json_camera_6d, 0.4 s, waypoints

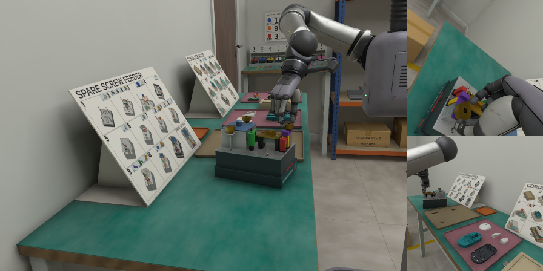R 206 -35 828, 7 95 32, -69 28 -67, 19, tips 14 18 104, 13 61 105, 5 37 62, -8 34 55. Base. Camera 369, -6 -95 -30
{"arm": {"position": [0.206, -0.035, 0.828], "rotation": [0.721, 0.170, -0.672, -0.689, 0.278, -0.669], "gripper": 0.019, "thumb": [0.014, 0.018, 0.104], "index": [0.013, 0.061, 0.105], "middle": [0.005, 0.037, 0.062], "ring": [-0.008, 0.034, 0.055]}, "base": [0.000, 0.000, 0.000]}

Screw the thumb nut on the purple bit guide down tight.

{"arm": {"position": [0.204, -0.036, 0.827], "rotation": [0.985, -0.105, 0.134, 0.160, 0.292, -0.943], "gripper": 0.019, "thumb": [0.013, 0.018, 0.105], "index": [0.013, 0.060, 0.105], "middle": [0.005, 0.036, 0.062], "ring": [-0.008, 0.034, 0.055]}, "base": [0.000, 0.000, 0.000]}
